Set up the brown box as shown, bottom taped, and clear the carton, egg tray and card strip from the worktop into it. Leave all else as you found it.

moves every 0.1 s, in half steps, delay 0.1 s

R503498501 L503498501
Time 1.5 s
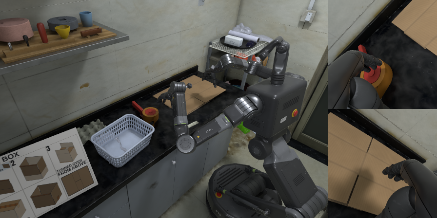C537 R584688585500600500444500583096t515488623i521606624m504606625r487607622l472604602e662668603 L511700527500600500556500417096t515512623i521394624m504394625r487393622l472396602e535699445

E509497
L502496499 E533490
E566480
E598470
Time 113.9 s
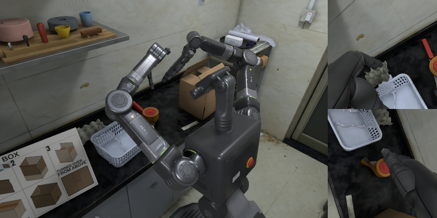C537 R529644512529596496405529513028t556604574i526640601m504654602r482645598l460623585e611618517 L478641495500600500579500439096t515512623i521399626m504394626r487393622l473398603e463617412

Rt503499500
Rt522482507i499500499m500497502r501499500
Rt529450524i497498501m500491505r502497502l502500500
Rt511417537i496492504m500487505r503495503l505501500
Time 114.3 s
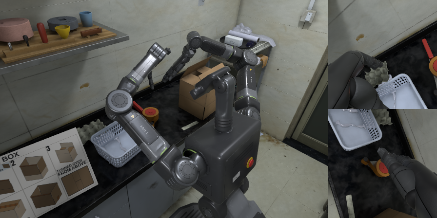C537 R529644512529596496405529513036t569595579i526639602m504651604r483644598l460623585e611618517 L478641495500600500579500439096t515512623i521399626m504394626r487393622l473398603e463617412

Rt470400533i496495502m500482503r504489505l508500501
Rt437408511m500489501r503493503l507501500
Rt443445497i499497501m500494500r502496501l504501499
Rt468471489i500497501m499497500r501497501
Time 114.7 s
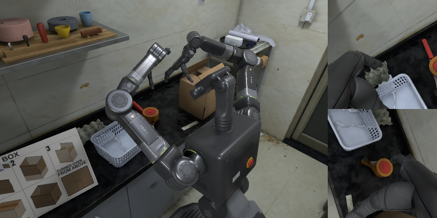C537 R529644512529596496405529513096t537481616i521633606m505633608r487634603l468624585e611618517 L478641495500600500579500439096t515512623i521399626m504394626r487393622l473398603e463617412

Rt488489493
Rt497495495m500499500
hold
R489500506501506501500t498500499 L495496485503504503500
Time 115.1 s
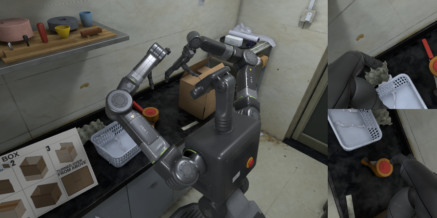C537 R529644512529596496405529513096t517464607i521630607m504630608r487631604l469625584e611618517 L478641495500600500579500439096t515512623i521399626m504394626r487393622l473398603e463617412

R468504525504520507500t498500499 L484496459507512510500
R450510538506530511500 L472496440512520514500
R444512541505532513500 L469494434512522514500
R444512544505532513500e472496501 L472494434510522515500
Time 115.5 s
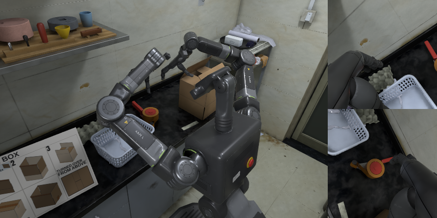C537 R520646519521598494408522531096t515464606i521630607m504630608r487631604l469625584e606619518 L473640485492599508570511430096t515512623i521399626m504394626r487393622l473398603e454619399

R446510545506534514500e472492498 L476496435512522517500
R447510544506534514500 L476496435510522515500
R450512541507534513500 L473494438510520515500
R456514535506534511500 L475496445509516514500e477520426
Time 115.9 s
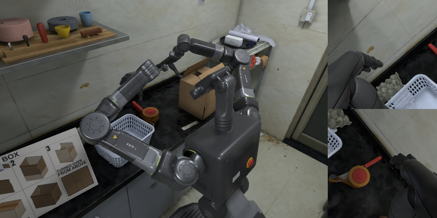C537 R508649529510599493417512554096t515464606i521630607m504630608r487631604l469625584e600618518 L467639472481597518556525421096t515512623i521399626m504394626r487393622l473398603e446624382

R465516525505532513500 L476498455509514511500
R473518516506532514500 L481498465506510508500
R482518507507534513500 L484498473504506507500
R489520503506534511500e491490495 L487498479504504507500
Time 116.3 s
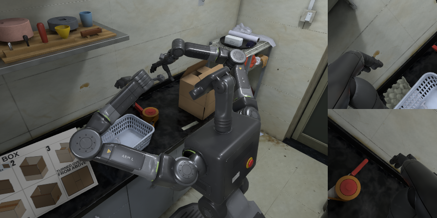C537 R501653533501600495430504571096t515464606i521630607m504630608r487631604l469625584e597618518 L462639465477594524548533419096t515512623i521399626m504394626r487393622l473398603e444627372

R492522500506534511500e493488493 L485500481504504507500
R490522499505534513500 L484500482504504507500
R489522497505534513500 L484500482504504507500
R490522499504532510500 L484500482504502507500
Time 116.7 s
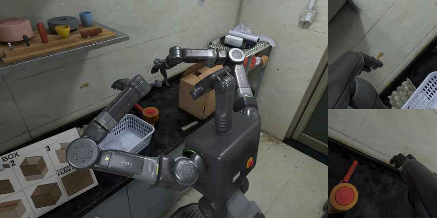C537 R498659534490600500453495588096t515464606i521630607m504630608r487631604l469625584e594616516 L458639461472592529543539418096t515512623i521399626m504394626r487393622l473398603e442631364

R490520499504532510500 L485500481504502507500
R490520499505534513500 L485500481506504506500
R490522499505534513500 L485500481506504506500
R490522499506534511500e464494491 L487500482504504507500
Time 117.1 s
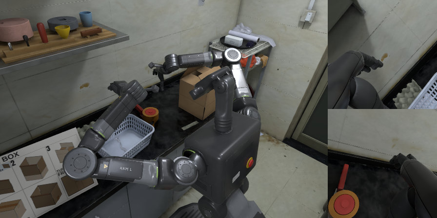C537 R495664534483598507477489597096t515464606i521630607m504630608r487631604l469625584e588615515 L454640457468589533539544419096t515512623i521399626m504394626r487393622l473398603e442635357

R489522500504534510500e462494488 L487498482504504507500
R489522500503534511500e460498490 L484498482504502507500
R492524500505534513500 L484500482504502507500
R490520499506534511500 L487500482504504507500
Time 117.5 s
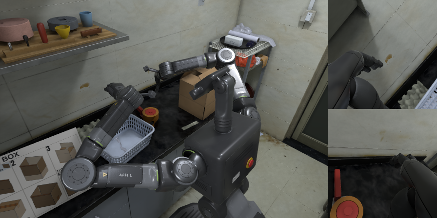C537 R492668534478597514500486599096t515464606i521630607m504630608r487631604l469625584e582615514 L451640454465586536535548420096t515512623i521399626m504394626r487393622l473398603e442637352

R490524499504532510500 L487502482504504507500
R489526500503532508500r500499501 L485500483504504507500
R489534503500528506500 L488498486504502507500
R486548506497524500500t500501501m500499500r500498502l501499502 L491498489504502504500
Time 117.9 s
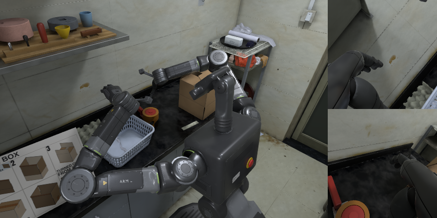C537 R489674535476594522525484595096t515464606i521630607m504630608r487631605l469625584e573617512 L447640450462583540530552420096t515512623i521399626m504394626r487393622l473398603e443641345

R483564509489516492500t500506504i500497502m500498501e450534494 L496498493503502503500
R480578512483508486500t500504504i500496504m500496503r500497503l501497503e448542494 L498498496
R481590515480502481500t500506505i500496503m500498501
R479596516477500478500t500498499i500500501m500500501l501498502
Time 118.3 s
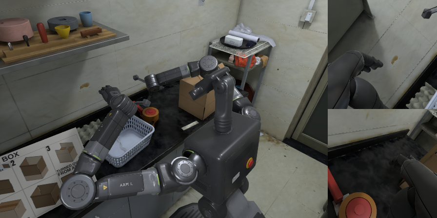C537 R485692537487598514534491594096t515469610i521626610m504627610r488628608l471620589e559628511 L446641449460582541529554421096t515512623i521399626m504394626r487393622l473398603e443643342

R479596516475500477500t500501502i500499501m500499502r500497502
R483578512481500482500t500507504i500494503m500497501
R493538504491500492500t500499500i500498501m500498501
Rt500504502i500498502m500498501
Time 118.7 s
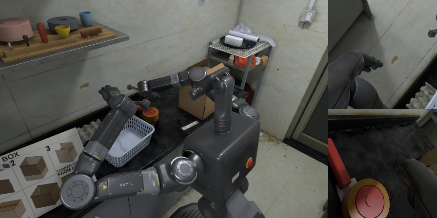C537 R481708539501600500533500594096t515472613i521622612m504625612r488625610l471618591e550640509 L446640449460582541529554421096t515512623i521399626m504394626r487393622l473398603e443643342

Rt500513507i500494504m500496502
R504498501t500499500i500501499m500501500
Rt500506503i500497501m500498501
Rt500491495i500504498m500501501
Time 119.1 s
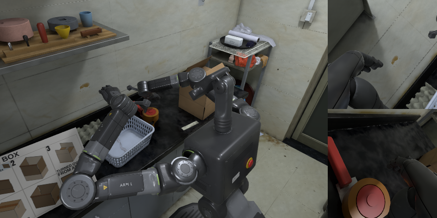C537 R482708539500600500533500594096t515476616i521621613m504624613r488625610l471618591e550640509 L446640449460582541529554421096t515512623i521399626m504394626r487393622l473398603e443643342

R501500501 L503498503
R502500504
L504498501
hold
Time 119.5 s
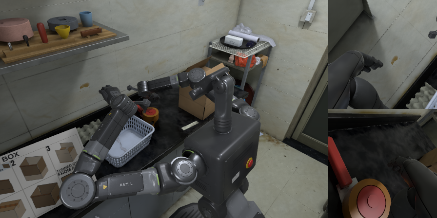C537 R481709540500600500533500594096t515470612i521623612m504624614r488625610l471619591e550641509 L446640449460582541529554421096t515512623i521399626m504394626r487393622l473398603e443643342

hold
R504520498t500501501i500499501m500499501r500499501l500501499 L503498500
R504544498t500504502i500498501r500497502l500500501e497538506
R504556498t500502501m500498501r500498502e499542504
R504550498499500501500t500504502i500498501r500498502
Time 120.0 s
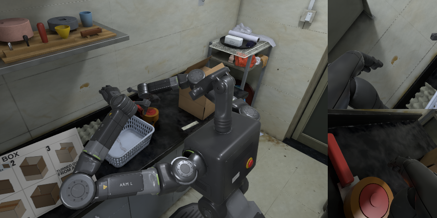C537 R482715539500600500533500594096t515472613i521622613m504623615r488623611l471618591e550646510 L446640449460582541529554421096t515512623i521399626m504394626r487393622l473398603e443643342

R504544498t500511506i500494503m500496501r500499501
R503540500t500500501i500501500m499500500
R503534500t500505502i500497501m500497501
R503528500t500493496i500502500m500501501
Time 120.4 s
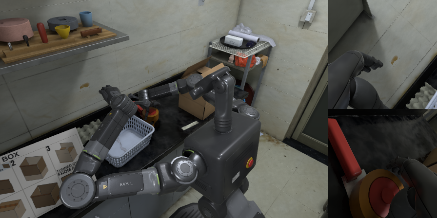C537 R482725539500600500533500594096t515477617i521620615m504621615r488622612l471618591e549652510 L446641449460582541529554421096t515512623i521399626m504394626r487393622l473398603e443643342

R503518500t500502500i500499500m500499500r500495503l500496504
Rt500497499i500502500m500501500r499500500l500500501
Rr500501499
Rt500499500i500500501m500499502r500498502l501498502
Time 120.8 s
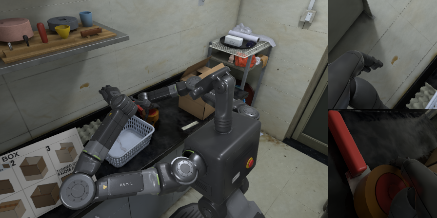C537 R481728539500600499533501594096t515473614i521620615m504621616r487620613l471617593e548653509 L446640449460582541529554421096t515512623i521399626m504394626r487393622l473398603e443643342

Rt501501500i500494504m500496503r500495503l500495505
Rm500495503r500495504l500495504
Rt500501500i500494504m500495503r500495503l500495504
Ri500499500m500495503r500495503l500495503
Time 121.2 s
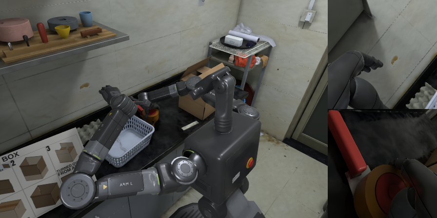C537 R481728539500600499533501594096t515473614i521616618m504617618r487616616l472612597e548653509 L446641449460582541529554421096t515512623i521399626m504394626r487393622l473398603e443643342

Rm500496503r500494503l500496503
Rm500496503r500495503l500496503
Ri500501500m500496503r500496503l500496503
Ri500501499m500495502r500496502l500495503
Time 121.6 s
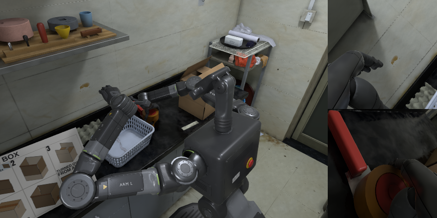C537 R481728539500600499533501594096t515473614i521616618m504611623r488609620l472606601e548653509 L446641449460582541529554421096t515512623i521399626m504394626r487393622l473398603e443643342

Rm500494502r500499500
Rm500495501
Ri500502500m500501500l500503498
Rt500506503i500498501m500499500r500499500
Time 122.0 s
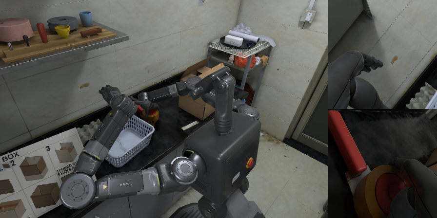C537 R481728539500600499533501594096t515473614i521617617m504608624r487608621l472603603e548653509 L446641449460582541529554421096t515512623i521399626m504394626r487393622l473398603e443643342

Rm500499500
Rr501500500l500502499
R506500503t500502501m500498500r500501500
R504488501t501500500m500497500
